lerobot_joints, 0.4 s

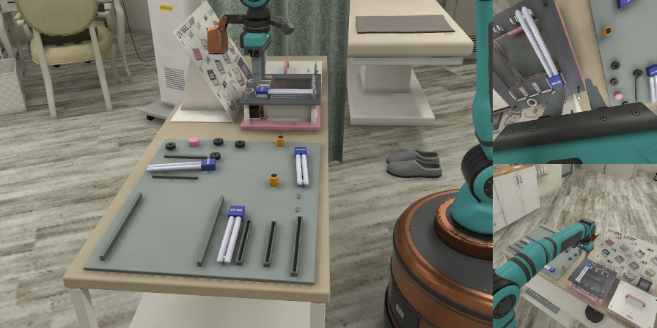R joints -24 4 100 0 76 6, 640 255 158, 0 0 -100, -30 95 0, 39. Camera -35 1363 610, 48 -73 -48, -85 -53 -5
{"j1.pos": -23.9, "j2.pos": 3.9, "j3.pos": 99.8, "j4.pos": -0.2, "j5.pos": 75.9, "j6.pos": 6.5, "grip.pos": 35}

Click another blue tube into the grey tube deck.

{"j1.pos": -36.2, "j2.pos": 5.3, "j3.pos": 98.0, "j4.pos": -0.1, "j5.pos": 76.2, "j6.pos": 44.0, "grip.pos": 35}
